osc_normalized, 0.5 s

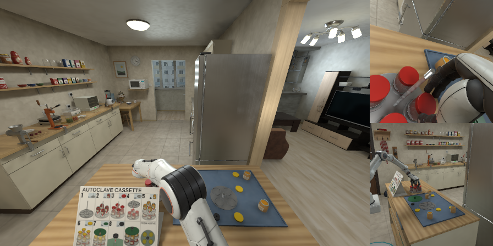R 678 322 92, 0 0 -100, 79 -62 0, 45, tips 21 31 177, 34 97 178, 9 98 178, -14 59 83, -31 58 75. Base. Camera 35 158 819, 93 0 -37, 0 -100 0

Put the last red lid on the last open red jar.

[0.001, 0.000, -0.020, 0.000, 0.000, 0.000, 0.25, -0.005, -0.060, 0.008, 0.003, 0.040, 0.003, 0.001, 0.041, 0.006, 0.000, 0.000, 0.000, 0.000, 0.000, 0.000, 0.000, 0.000, 0.000]
